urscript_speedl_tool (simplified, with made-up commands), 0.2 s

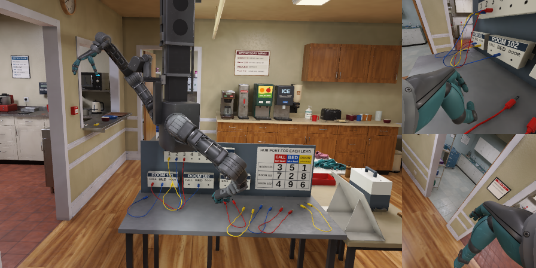R -669 2 1760, 0 100 0, -94 0 -35, 96, tips 15 -12 123, 21 106 124, 4 106 125, -13 107 122. L 140 745 1683, 6 86 50, 99 1 -13, 15, tips 17 -26 107, 17 -68 108, 6 -43 74, -10 -40 66. Base. Camera 812, 0 19 98, 100 -3 0

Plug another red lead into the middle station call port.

right: speedl(in_tool([0.000, 0.000, 0.000, 0.00, 0.00, 0.00]), a=5)
right: rq_move(0)
right: set_thumb([0.000, 0.000, 0.000])
right: set_index([0.000, 0.000, 0.000])
right: set_middle([0.000, 0.000, 0.000])
right: set_ring([0.000, 0.000, 0.000])
left: speedl(in_tool([0.128, 0.063, 0.141, 0.27, 0.00, -0.47]), a=5)
left: rq_move(215)
left: set_thumb([0.000, 0.000, 0.000])
left: set_index([0.000, 0.000, 0.000])
left: set_middle([0.000, 0.000, 0.000])
left: set_ring([0.000, 0.000, 0.000])
set_base([0.000, 0.000, 0.00])
